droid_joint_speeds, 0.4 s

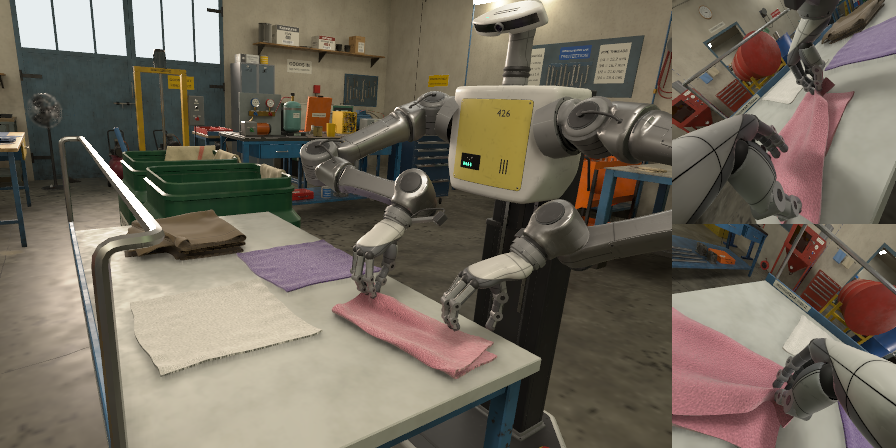R joints 67 24 -89 119 27 -95 109, 516 65 857, 0 0 -100, 100 3 0, 0, tips 18 49 132, 27 63 136, 7 63 135, -11 56 131. L joints 29 84 -77 140 -4 -43 81, 441 261 854, 12 -6 -99, -90 41 -13, 65, tips 12 -11 134, 24 -91 135, 6 -91 135, -11 -92 131. Torso joints 719. Base. Camera 1075 747 1236, -53 -80 -26, -84 54 4

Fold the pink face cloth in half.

[0.00, 0.00, 0.00, 0.00, 0.00, 0.00, 0.00, 1.00, 0.000, 0.000, 0.000, 0.000, 0.000, 0.000, 0.000, 0.000, 0.000, 0.000, 0.000, 0.000, -0.03, -0.06, 0.00, 0.01, -0.02, -0.13, 0.04, 0.38, 0.000, 0.000, 0.000, 0.000, 0.000, 0.000, 0.000, 0.000, 0.000, 0.000, 0.000, 0.000, 0.000, 0.000, 0.000, 0.000]
